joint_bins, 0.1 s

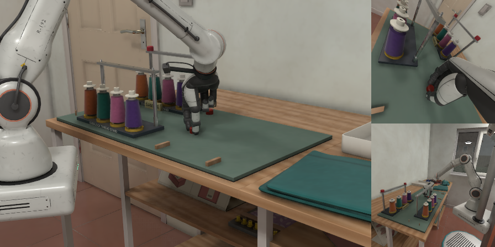R joints -15 22 108 32 59 -123, 532 264 34, 0 0 -100, 1 100 0, 20, tips 21 45 178, 34 87 178, 9 86 178, -14 57 94, -30 56 84. Torso joints 425. Base. Camera 281 -1173 466, 15 95 -28, 99 -17 -3

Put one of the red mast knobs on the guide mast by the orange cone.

128 128 128 128 128 128 11 129 134 127 128 125 127 127 125 127 128 128 128 128 128 128 128 128 128 128
